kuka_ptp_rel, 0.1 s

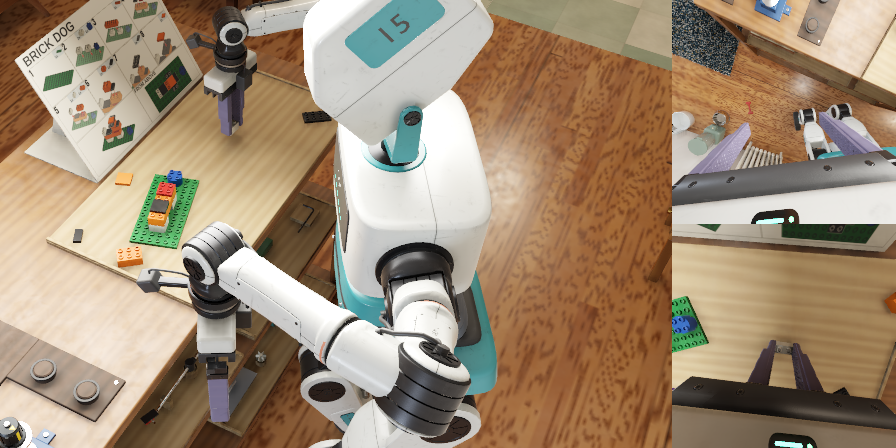R joints 116 99 -120 112 85 -87 49, 324 -496 49, 1 0 -100, -57 -82 0, 30. L joints -14 127 36 119 -50 87 -135, 337 283 269, 0 0 -100, 0 -100 0, 128. Torso joints 322. Base. Camera 300 973 1338, -10 -67 -74, -99 8 7

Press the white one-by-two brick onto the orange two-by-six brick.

R: PTP_REL {A1 0.21, A2 -2.88, A3 0.99, A4 0.59, A5 1.76, A6 -1.11, A7 6.51}
R: GRIP(0.4)
